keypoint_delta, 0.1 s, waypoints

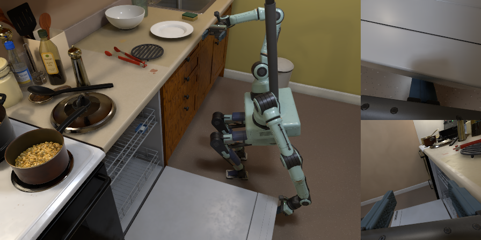R 181 680 1528, -45 7 -89, -89 12 45, 94. L 579 1556 939, -59 80 9, 31 11 95, 0. Camera 1640, 0 65 76, 100 0 0

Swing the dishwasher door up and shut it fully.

R500499501500500500500501499 L496449501501501499501501499
